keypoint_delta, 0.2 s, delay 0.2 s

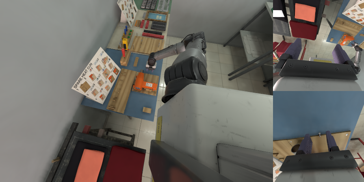R 141 807 554, 0 100 0, 98 0 -22, 44. L -310 190 -121, 0 100 0, 17 0 98, 94. Base. Head -80 69. Camera 1711, 0 93 36, 100 0 0

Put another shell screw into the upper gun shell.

R500526498524500493476500505 L500500500 B500500500 E500500
